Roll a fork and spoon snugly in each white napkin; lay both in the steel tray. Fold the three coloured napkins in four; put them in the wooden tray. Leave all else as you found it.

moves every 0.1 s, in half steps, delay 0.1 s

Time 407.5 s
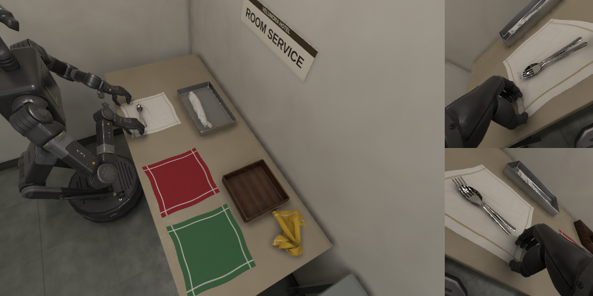C556 R399762452502600501590498544037t515521624i521573626m504573625r488574621l473575609e390730364 L370762506502600501410502456037t515479624i521427626m504427625r487426622l473425610e286736541

R510504506 L507506504
R507506504 L507508502501500498500
R504508501 L505510503
R502508499
hold
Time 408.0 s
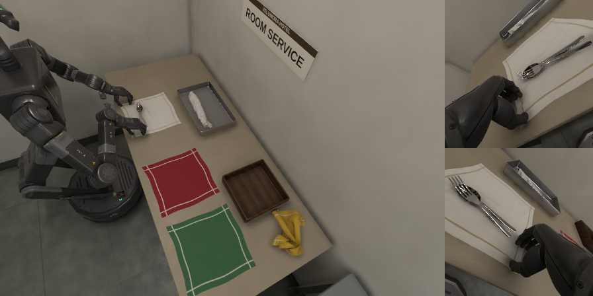C556 R401764453502600501590498544038t515521624i521573626m504573625r488574621l473575609e390730365 L372764507503600502410504456037t515479624i521427626m504427625r487426622l473424610e286736541

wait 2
R500502500t500499500 L500502500
R500504500 L500506500
L500508500
R500506500 Lt500501501i500499500
hold
L501506502t501502501
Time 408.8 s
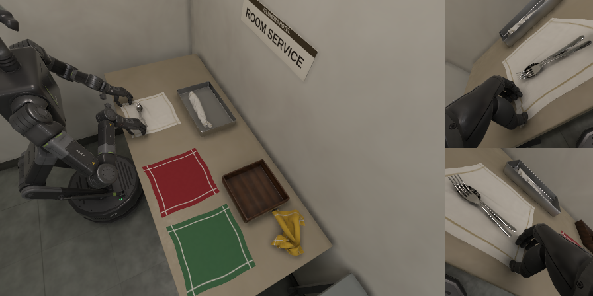C556 R401764453502600501590498544038t515521624i521573626m504573625r488574621l473575609e390731364 L372764507503600501410504456037t515479624i521427626m504427625r487426622l473424610e286736541

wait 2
Rt500498500
Rt500500501i500498499m500499500r500499500l500499500 Lt501500500i500502499m500501500r500502500
Rt500503500i500496499r500494500l500494500 L500506500t500497499i500503499r500506500l500506500
Rt501510499i500494499m500498500 Lt500493499i500505499r500506500
Rt502517496i500491499m500496499r500495500 Lt501488498i500506499m500502499
Rt501514497i500493499r500497500l500498500 Lt501486497i500507499m500503499
Rt501513497i500493499m500495499r500497500l500497500 Lt500503501i500498501m500500501r500498500l500498500
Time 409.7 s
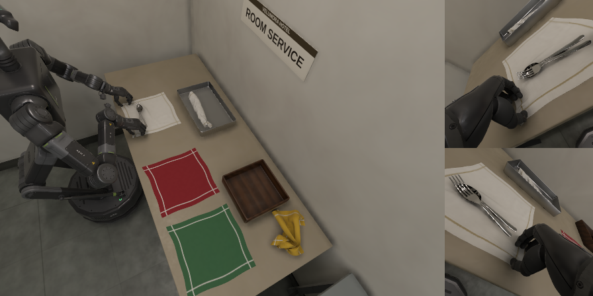C556 R401765453502600501590498544025t515529623i521567624m504571625r488568621l472570609e390731364 L372764507503600501410503456028t515473623i521432625m504428625r487432622l472430610e286736541

Rt500504499m500496500r500496500l500496500 L502504501t500505502i500498501m500499501r500501500l500500499
R500504500t500498501i500499500l500496500 Lt499510503i500496501m500501501r500498500l500498500
R500506500t499495502i500501501m500499501r500496500l500496500 L500506500t499510502l500499500
Rt499494502i500502501 Lt499510502i500499500
Rt499495502 Lt499507502i500501500m500502500r500502500l500502500
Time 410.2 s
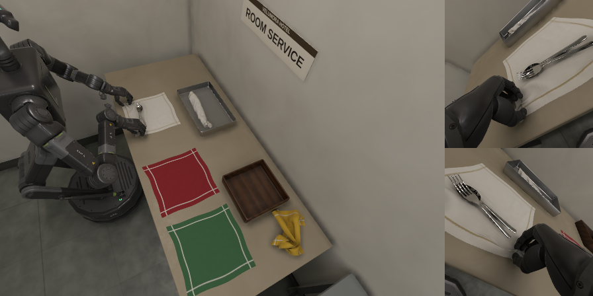C556 R401765453502600501590497544011t516537622i521560624m504566624r488563621l472565609e389731364 L372764507503600502410504456025t515470623i521431625m504430625r487431622l472428609e286736541

Rt499495502i500503501r500501500l500501500 Lt500501501m500501500r500506500l500505500
Rt499493502i500504501r500504500l500504500 Lt500494499i500504499m500502499l500505500
Rt499492502i500504501m500499501 Lt501486496i500508498m500504499r500504500l500504500
Rt499491502i500504501 Lt502479493i500512497m501506498
Rt499491502i500504501 L502504501i500509498r500501500l500502500
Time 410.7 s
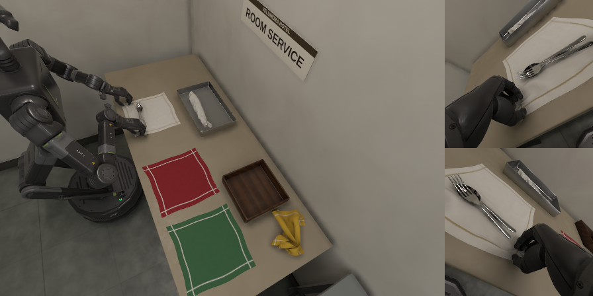C556 R401765453502600501590497544015t515535623i521563625m504565625r488564621l472567609e389731364 L372765507503600501410503456017t515466623i521435624m504433625r487436622l472433609e286736541

R499506498t499491502m500500501 Lt501496499i500503500r500502500l500502500
Rt500490503i501502501 L500504500t500504502i500499501m500501501r500503500l500503500
Lt499506503i500498501
Rt500491502i500499500 L500506500t499507503r500503500l500503500
R499506498t500496501i500497500m500498500r500499500l500498500
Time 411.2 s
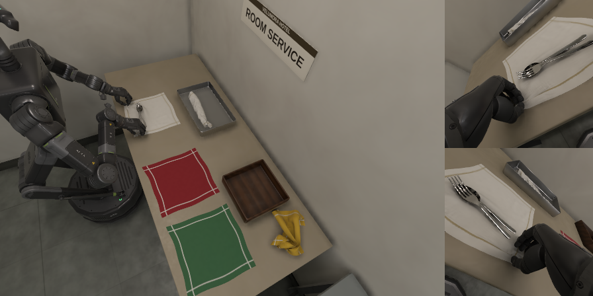C556 R401764453502600501590498544020t515530624i521567626m504565626r488565621l472567609e390731364 L372765507504600502410504456003t516457621i521441623m505438624r487439622l472437609e286736541

Rt500502499i499496499m500498499r500494500l500494500 Li500498501
Rt500507498i500495499m500497499r500493500l500494500 Lt500504502
Rt501510498i500495499m500497499l500495500 Lt499505502i500497501
Rt501510498i500496499 Lt500504501i500498501
Rt501513496i499493498m500496499 Lt500499500i500501500m500501500r500501500l501501500
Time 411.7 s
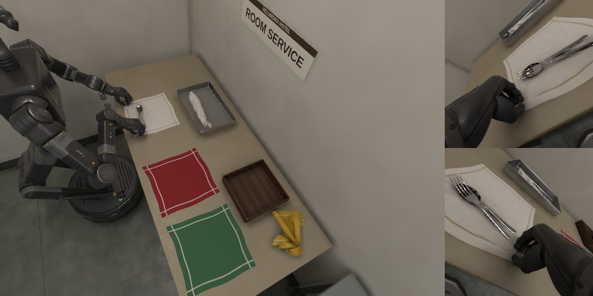C556 R401765453502600501590498544011t515536623i521561625m504562625r488559622l472561609e390731364 L372765507504600502410504456004t516459622i521441624m504438624r487441622l472439609e286736541

R500506500t501512496i499493498m500496499r500498500l500498500 Lt501493498i500504499m500503500
Rt500507498i500495499 Li500504499
Rt500502500i500498500r500498500l500498500 Lr500501500l500501500
R500506500t500499501i500499500r500498500l500498500 Lt500498499i500502500l500501500
Ri500498500r500498500 Lr500501500
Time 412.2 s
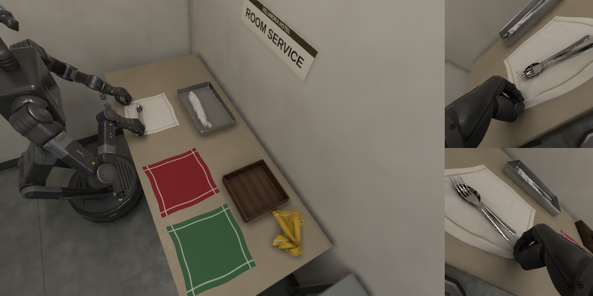C556 R401765453502600501590497544000t516544621i521557624m504558624r488556622l472558609e389731364 L372765507504600502410504456000t516456621i521442624m504441624r487442622l473440609e286736541

Rm500499501l500498500 Lt501491497i500506499m500503500r500501500l500501500
Rt500501500 Lt501489496i500507498m500503499
Rt501508497i500495498m500497499r500499500 Lt502480491i499512496m500506498r500501500l500501500
Rt502514494i500492497m500496498 Lt502479490i499513495m500506498r500502500l500502500
Rt503522489i499487495m500494497r500499500l500499500 Lt502479489m500506498
Rt503523489i499486495m500494498 Lt503478489i499515495m500506498r500502500l500502500
Rt503522489r500499500 Li499515494
Ri500485494m501494498r500499500l501499500 Lm500506498r500501500
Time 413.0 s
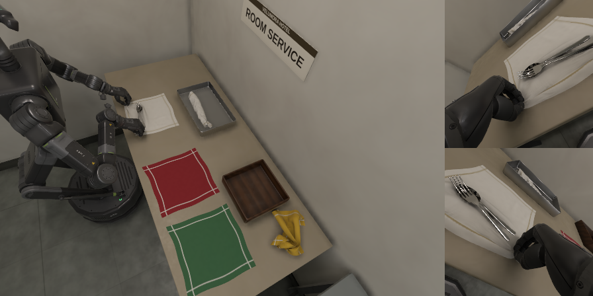C556 R401765453502600501590497544000t515545621i520556624m504555624r488554622l472555609e389731364 L372765507504600502410504456000t516455622i521442624m504443624r487445622l472443609e286736541

Rt504523488m501493497r500498500l501498500 Lt503477488i500516494m500506498r500501500l500501500
Ri499485494
Lr500501500l500501500
Ri498485494 Lt503477488m501506498r500501500l500501500
Li497516493r500501500
R502502499 L502502499r500501500l500501500
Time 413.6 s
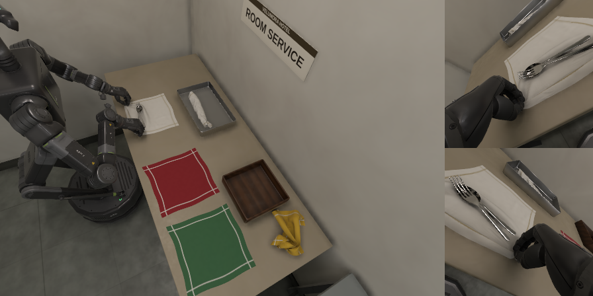C556 R401765453502600501590497544000t515546622i522555625m504555624r488551622l473553609e389731364 L372765508504600502410505456000t516454621i523443625m504445624r487447622l472445609e286736541

R502494501499500502500m500492497r500499500 L504494501499500504500t503477488m500506497
R505486503499500502500 L507488504i500517493
R507480504499500502500t504523488 L510482506499500502500
R512478505499500502500i497484493l500499500 L514478505499500502500r500501500
R514476506499500504500 L519474507499500504500m501507497l500501500
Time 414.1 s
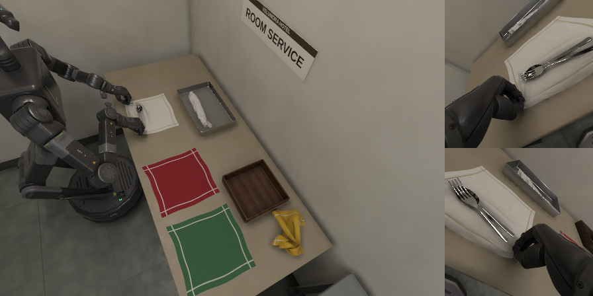C556 R402762453501600500590499544000t515546622i522555625m504554624r488551622l473553609e391730365 L373763508502600501410502456000t516453621i523444625m504445624r487448622l472446609e288736541

R517478510499500504500t504523488 L521476509497500505500t503478488
R520478511497500503500 L521478509497500505500
R520480511497500503500r500499500 L522480511
R522480511499500502500m501492496 L524480510499500504500
R521482509499500504500 L524480510497500505500
